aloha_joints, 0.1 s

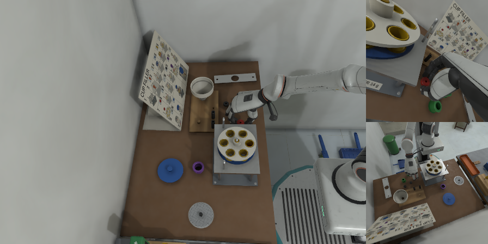R joints 43 8 127 51 27 -90, 495 -274 49, 0 0 -100, 99 -16 0, 28, tips 21 43 176, 33 93 177, 9 93 177, -14 61 79, -31 59 72. Torso joints 376. Base. Camera 596 445 1173, 13 -53 -84, -99 -8 -10
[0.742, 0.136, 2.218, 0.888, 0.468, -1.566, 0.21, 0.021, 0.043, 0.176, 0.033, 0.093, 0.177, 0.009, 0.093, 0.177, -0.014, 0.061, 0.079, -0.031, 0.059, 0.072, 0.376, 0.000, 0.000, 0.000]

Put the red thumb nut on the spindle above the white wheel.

[0.754, 0.070, 2.163, 0.678, 0.612, -1.477, 0.10, 0.022, 0.049, 0.174, 0.033, 0.088, 0.176, 0.009, 0.092, 0.176, -0.015, 0.061, 0.079, -0.030, 0.059, 0.072, 0.376, 0.000, 0.000, 0.000]
